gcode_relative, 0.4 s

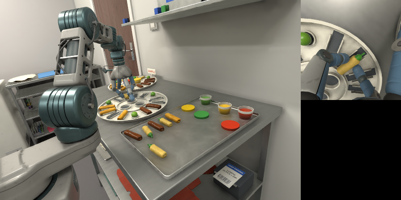R 526 341 31, 0 0 -100, 99 -15 0, 17, tips 0 -17 157, 120 0 141, 0 19 157, -117 0 145. Base. Camera 187 -472 320, 48 80 -37, 82 -56 -14

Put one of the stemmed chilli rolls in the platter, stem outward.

G91 G1 X-0.4 Y-0.9 Z-2.8 A0.0 B0.0 C0.0 S14.9
M100 (middle) 0.0 1.4 1.1
